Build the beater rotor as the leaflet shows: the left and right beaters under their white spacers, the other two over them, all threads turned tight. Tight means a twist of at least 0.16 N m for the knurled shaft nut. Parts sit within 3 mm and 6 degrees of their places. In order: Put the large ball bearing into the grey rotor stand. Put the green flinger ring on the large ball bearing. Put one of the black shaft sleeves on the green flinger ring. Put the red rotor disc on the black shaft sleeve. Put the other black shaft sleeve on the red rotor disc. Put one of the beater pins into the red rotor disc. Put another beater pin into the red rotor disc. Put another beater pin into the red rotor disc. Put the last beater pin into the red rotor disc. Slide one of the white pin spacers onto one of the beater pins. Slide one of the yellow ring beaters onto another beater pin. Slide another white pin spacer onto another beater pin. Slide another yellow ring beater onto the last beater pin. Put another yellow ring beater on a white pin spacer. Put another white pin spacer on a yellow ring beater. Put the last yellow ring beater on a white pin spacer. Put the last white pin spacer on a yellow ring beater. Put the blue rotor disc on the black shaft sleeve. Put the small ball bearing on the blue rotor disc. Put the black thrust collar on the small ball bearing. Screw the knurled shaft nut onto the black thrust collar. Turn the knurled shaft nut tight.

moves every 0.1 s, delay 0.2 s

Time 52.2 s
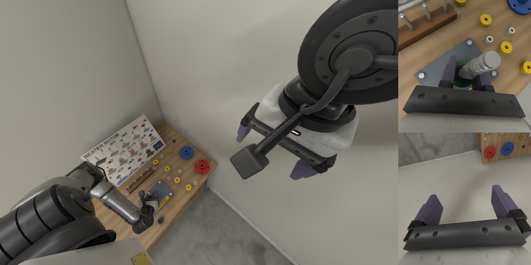C557 R530557276500600500426500567094e579506210 L431721286496561579600500506031e384638287

hold
hold
hold
hold
hold
L500497497
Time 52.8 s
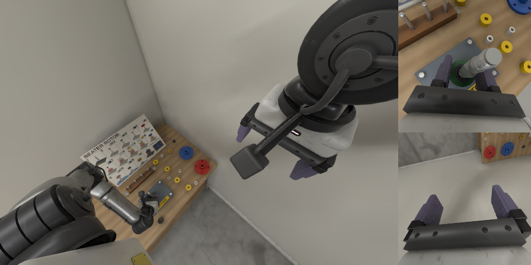C557 R530557276500600500426500567094e579506210 L431721286496562579600500506051e384638287

L501492490
L501485480
L502479472
L507477472
L515478476500498500500
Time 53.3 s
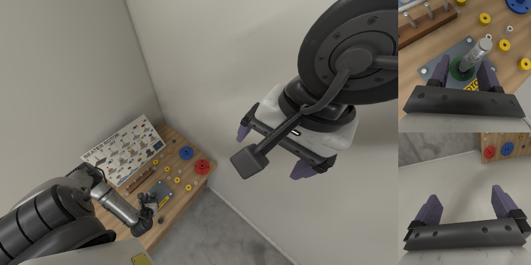C557 R530557276500600500426500567094e579506210 L431717280496562579600500506054e383638285

L528484489500496500500
L541493506500495500500
L549500521500495500500e532517505
L550503528499494500500
L548504531499494500500
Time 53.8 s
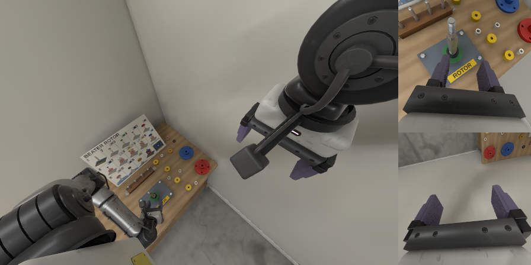C557 R530557276500600500426500567094e579506210 L444709275492562578599500511054e391644282

L545505532499494500500
L543506534500494500500
L542506536500494500500
L541507537499494500500
L539508539499495499500
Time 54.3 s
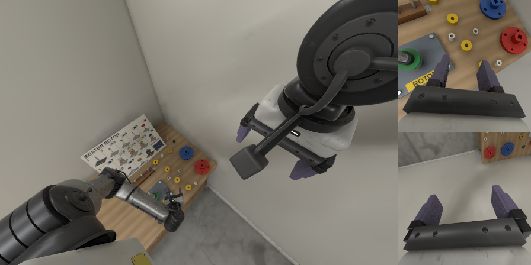C557 R530557276500600500426500567094e579507210 L466711289484563576598500521054e405650285

L537508541500495499500
L535508542500494499500
L534509542499494500500
L533510543499494500500
L530511545499495500500
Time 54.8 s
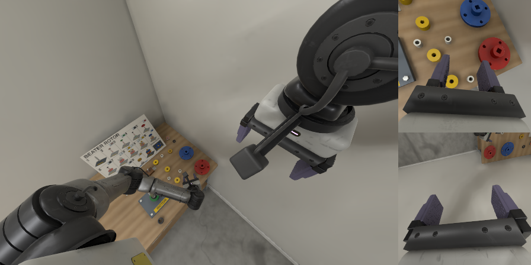C557 R530557276500600500426500567094e579507210 L487716312475563573595500532054e427653290

L528512545499495499500
L522512539500495499500
L515511528500496500500
L508508516500498500500
L502504507
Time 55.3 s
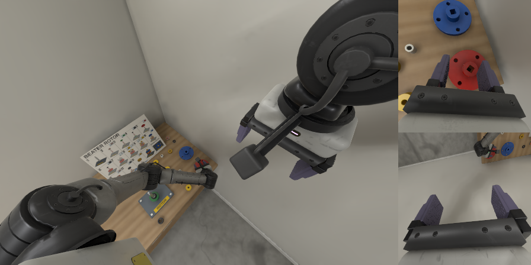C557 R530557276500600500426500567094e579507210 L502722334468564570591500541054e447651292

hold
hold
hold
L501509499
L501517498
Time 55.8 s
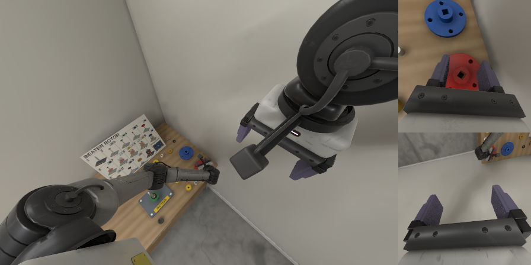C557 R530557276500600500426500567094e579507210 L503723337468564570591500542054e449651292

L501521497
L500518499
L499512500
hold
hold
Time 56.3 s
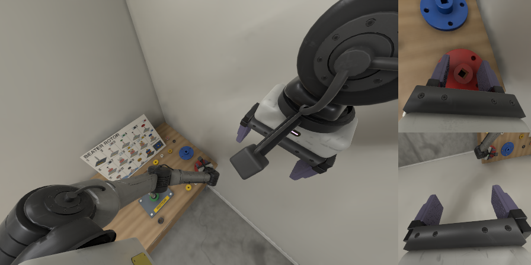C557 R530557276500600500426500567094e579507210 L503731336468564570591500542054e455651289

hold
L500500500500500500477
hold
hold
hold
hold
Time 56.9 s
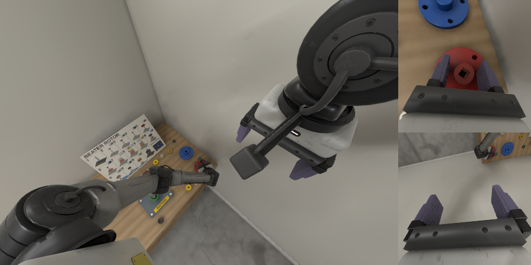C557 R530557276500600500426500567094e579507210 L503732336468564570591500542044e455651288

hold
L500495499
L499487497500501500500
L496476491500503500500
L489467481500506500500e456500513
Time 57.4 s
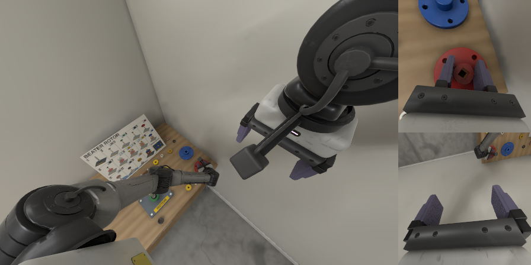C557 R530557276500600500426500567094e579507210 L503732336468564570591500542038e455652289

L482463469500508500500e449499511
L476464463501509500500e450498507
L475466463501508500500e454497504
L473469464501508500500e457495503
L471470464501509500500
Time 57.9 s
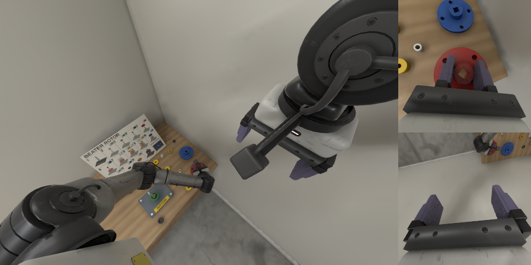C557 R530557276500600500426500567094e579507210 L494716322477565573595500531038e429651294

L469471464501509500500
L468471465501509500500
L468472466501509500500
L466473466500509500500
L464473467500509500500
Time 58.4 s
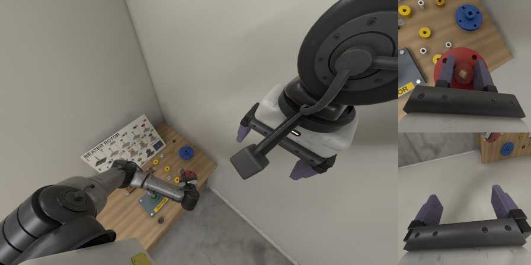C557 R530557276500600500426500567094e579507210 L480703305487565575599500517038e412648294

L463474468500508500500
L462475469501508500500
L461476469501509500500
L459477470500509500500e457481485
L458478472500509500500e454478481
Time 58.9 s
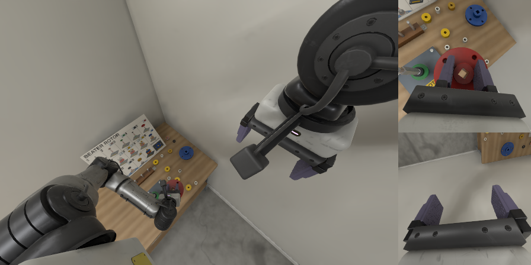C557 R530557276500600500426500567094e579507210 L462691288499565576600500501038e394640294

L456480472500509500500
L456483474501509500500
L455488476501508500500
L460496480500507501500
L473505488500505501500
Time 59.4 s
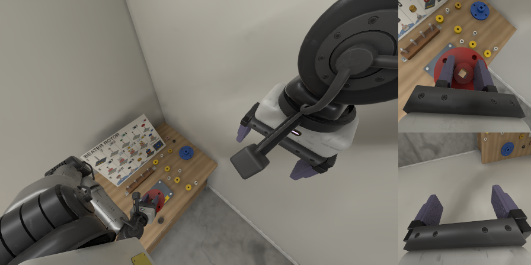C557 R530557276500600500426500567094e579506210 L438680272513564576599500483038e371625289

L486508495500503500500
hold
L498499499
hold
hold
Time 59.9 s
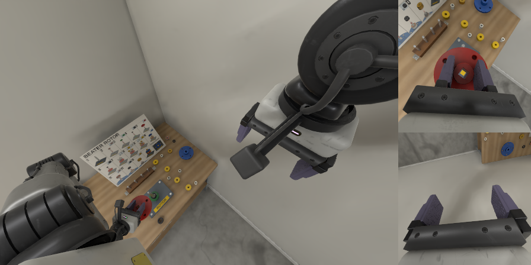C557 R530557276500600500426500567094e579506210 L428682268518565574597500477038e368621289

L502498508
L504499517
L506500530
L506501536501499500500
L507504536
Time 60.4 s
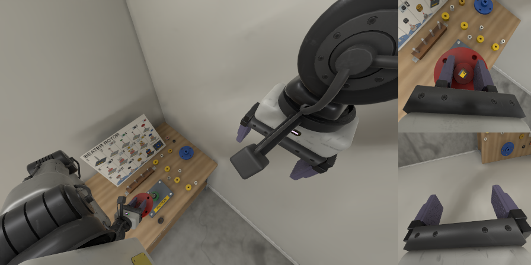C557 R530557276500600500426500567094e579506210 L429683274518565574597500477038e369619292

L506508529
L503509516
L500510505
L500513499
L500516499
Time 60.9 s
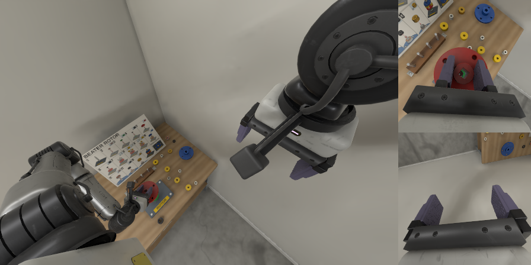C557 R530557276500600500426500567094e579506210 L432688286517564575597500478038e370616297

L500515500
L499513499
L499511499
L499509500
L500504500
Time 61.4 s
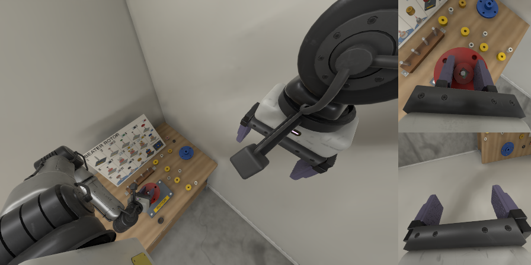C557 R530557276500600500426500567094e579506210 L432696286517564575597500477038e372620295

hold
hold
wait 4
L501496499
hold
hold
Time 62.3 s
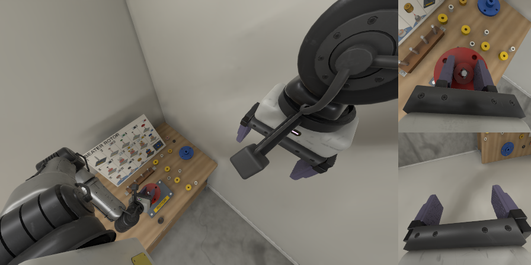C557 R530557276500600500426500567094e579506210 L432698286517564575597500478038e372622294

hold
L500507499e505504501
L500517499
L501527499
L500529499
L500525499
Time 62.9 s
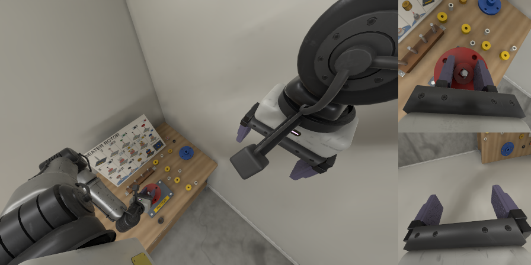C557 R530557276500600500426500567094e579506210 L432702286517564575597500478038e374623294

L500517499
L500508499
hold
hold
hold
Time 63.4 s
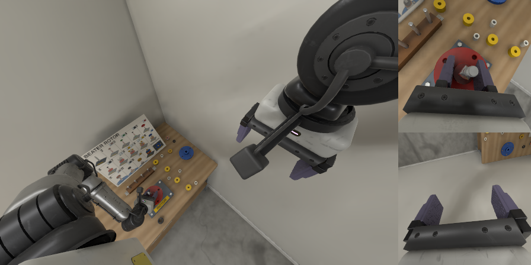C557 R530557276500600500426500567094e579507210 L432714286517564575597500478038e377630291

L501499500500500500512
hold
hold
hold
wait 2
L498497496
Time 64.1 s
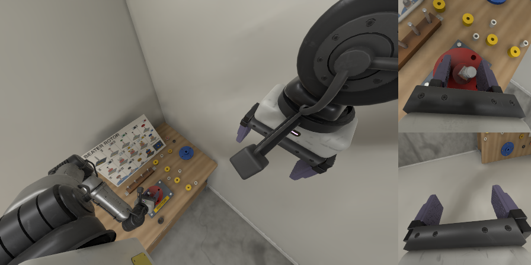C557 R530557276500600500426500567094e579507210 L432714286517564575597500478050e377630291

L497491488
L495483479
L493477472
L495477467
L501485463
L511502462501499500500
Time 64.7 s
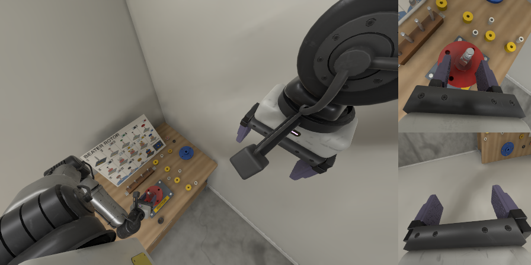C557 R530557276500600500426500567094e579507210 L430706277517564575597500478050e374629287

L521523465
L526538470502499499500
L527545475502499499500e532536469
L521541481e530529475
L514532488
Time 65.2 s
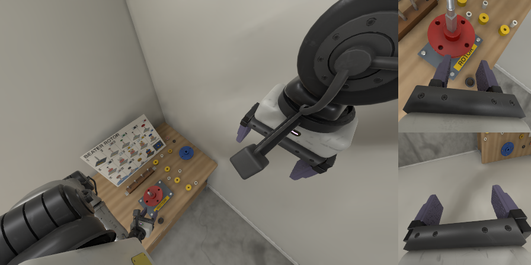C557 R530557276500600500426500567094e579507210 L438715260517562576598500479050e383644272

L506520494500500500500
L502509498
L501502500
hold
hold
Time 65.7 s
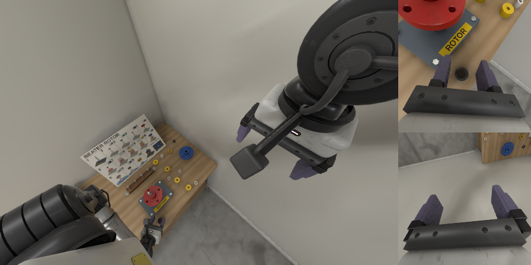C557 R530557276500600500426500567094e579507210 L443727255516561577598500479050e390649266

L500508500
L500517501
L500521500
L500519500
L500512500
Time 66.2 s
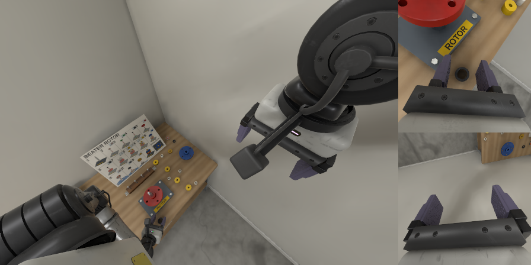C557 R530557276500600500426500567094e579507210 L443731255516562577598500479050e392651265

hold
hold
hold
L500500500500500500476
L500500500
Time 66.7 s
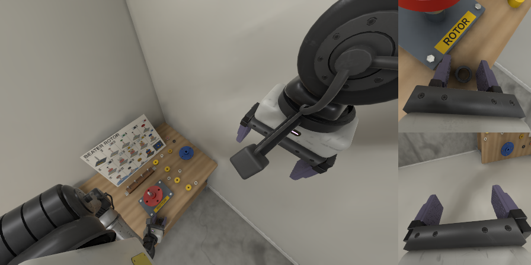C557 R530557276500600500426500567094e579507210 L443735255516562577598500479050e393652264

hold
hold
hold
hold
L500498500
L500490500
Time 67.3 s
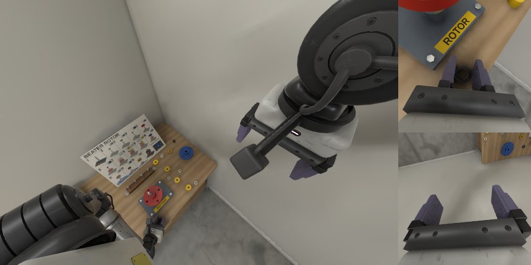C557 R530557276500600500426500567094e579507210 L443735255516562577598500479031e393652264

L500480500
L498468503
L497458507
L494452515e479480525
L492451523e479476530
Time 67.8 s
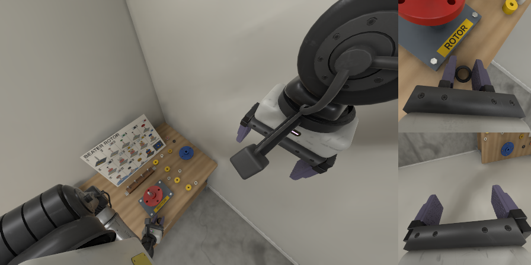C557 R530557276500600500426500567094e579507210 L443728256516562577598500479031e390649266

L490451529e478472532
L488452532e478469532
L487454533e480466532
L487456535
L486461538
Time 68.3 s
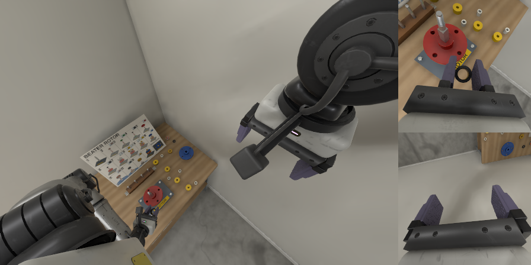C557 R530557276500600500426500567094e579507210 L439703267516562577598500479031e378636281

L486468539
L490487529
L494505517
L498510506
hold
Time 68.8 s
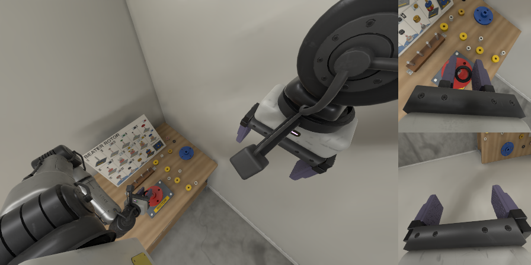C557 R530557276500600500426500567094e579507210 L432686285516562577598500479031e371618296

hold
hold
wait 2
L500501499
hold
hold
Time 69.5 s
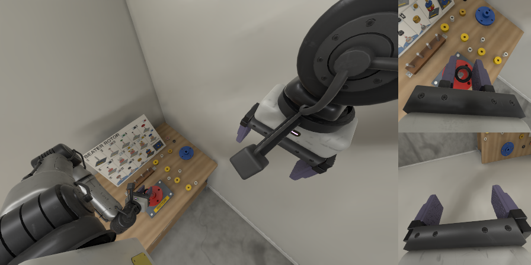C557 R530557276500600500426500567094e579507210 L432689286516562577598500479031e371618296

hold
L500508501
L500517501
L500524501
L499525500
L500520500
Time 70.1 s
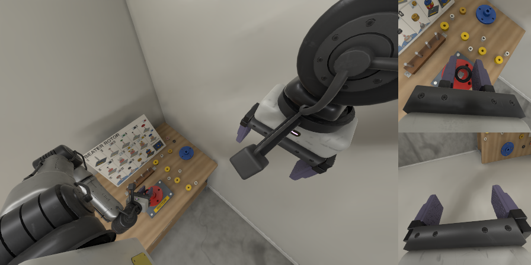C557 R530557276500600500426500567094e579507210 L432693286516562577598500479031e372621295

L500515500
L500517500
L500521500
L500520499
L500515500
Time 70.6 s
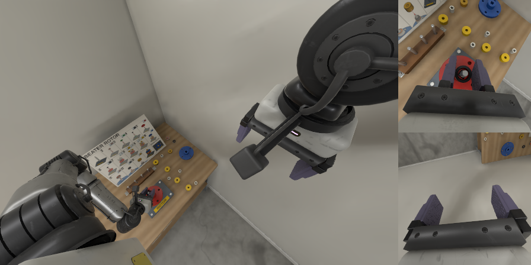C557 R530557276500600500426500567094e579507210 L432704287516562577598500479031e374626292

L499508500
L500503500
hold
hold
L500500500500500500512
